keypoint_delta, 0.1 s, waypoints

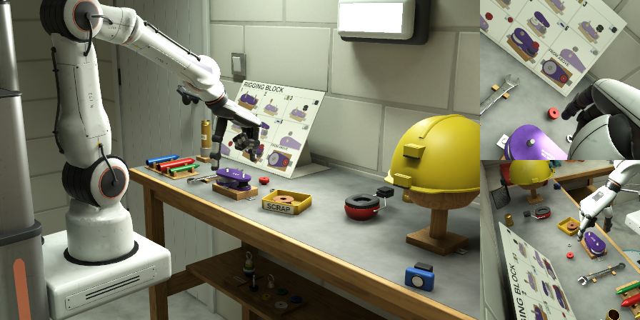R -17 432 1592, 0 100 -1, 76 1 64, 85, tips 22 -6 177, 22 137 178, 9 62 106, -14 57 94, -30 55 85. Base. Camera 533, 0 26 96, 100 1 0

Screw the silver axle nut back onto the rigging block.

R503500500512501507489499498t500509500i500492500m500500500r500500500l500500500 B500500500
